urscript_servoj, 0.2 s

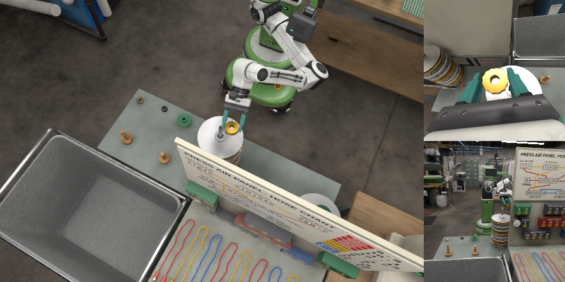R joints -60 81 59 112 -50 -90 133, 898 99 425, 77 14 -62, 18 -98 0, 55. Torso joints 385. Base. Camera 1382 264 1548, -33 -17 -93, -44 90 -1
servoj([-1.0548, 1.4082, 1.0301, 1.9613, -0.8689, -1.5692, 2.3140])
rq_move(105)
set_torso([0.385])
set_base([0.000, 0.000, 0.0000])

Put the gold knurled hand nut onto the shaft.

servoj([-0.9801, 1.4165, 1.0186, 1.9576, -0.8635, -1.5937, 2.2995])
rq_move(132)
set_torso([0.382])
